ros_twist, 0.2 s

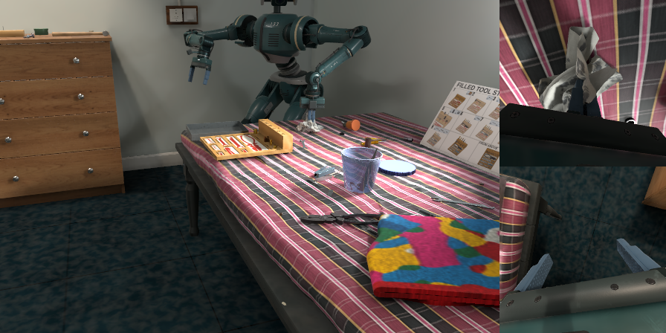R 443 -195 178, 34 0 -94, 0 -100 0, 110. L 291 442 34, 1 0 -100, -66 75 0, 2. Base. Camera 2015 1656 575, -69 -64 -34, -68 73 0

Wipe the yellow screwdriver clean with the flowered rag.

right_twist: {linear: {x: 0.000, y: 0.000, z: 0.000}, angular: {x: 0.00, y: 0.00, z: 0.00}}
right_gripper: {position: 0.110}
left_twist: {linear: {x: 0.049, y: 0.044, z: 0.000}, angular: {x: 0.00, y: 0.00, z: 0.00}}
left_gripper: {position: 0.000}
cmd_vel: {linear: {x: 0.000, y: 0.000}, angular: {z: 0.00}}
